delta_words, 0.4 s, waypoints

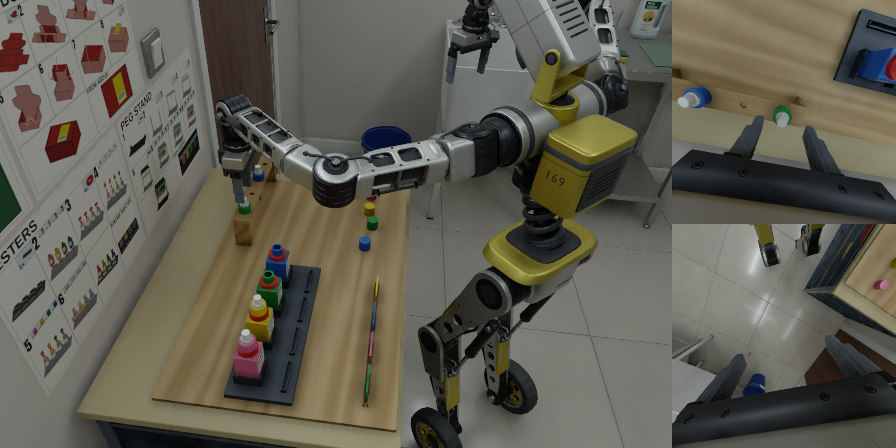R 373 604 1388, 0 100 0, -82 0 -57, 110. L -204 742 1013, 0 100 0, -13 0 -99, 55. Base. Camera 899, 1 64 77, 100 -2 0

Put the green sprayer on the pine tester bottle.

L left 1 down 3 away 4 tipaway 0 B500500500
